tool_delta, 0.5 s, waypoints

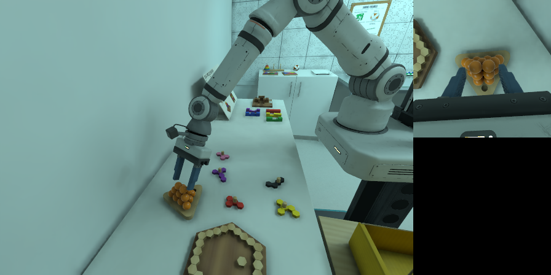R -91 391 433, -32 88 -34, -72 0 69, 56. Camera 476, -3 49 87, 100 5 0

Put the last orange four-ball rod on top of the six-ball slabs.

R440544450487483442484
